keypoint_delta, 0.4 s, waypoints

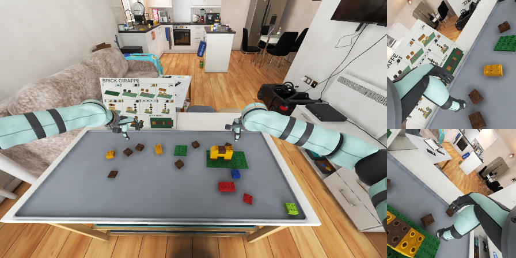R 193 430 425, -1 100 1, 12 0 99, 56, tips 13 5 104, 18 73 105, 3 73 105. L -283 430 434, 0 100 0, -36 0 -93, 55, tips 12 -5 104, 18 -73 106, 3 -74 105. Base. Head 0 31. Camera 554, 0 68 73, 100 0 0

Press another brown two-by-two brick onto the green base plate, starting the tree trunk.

R557547600493499496512500502t500501500i500500500m500500500 L500500500t500500500i499500500m500500500 B500500500
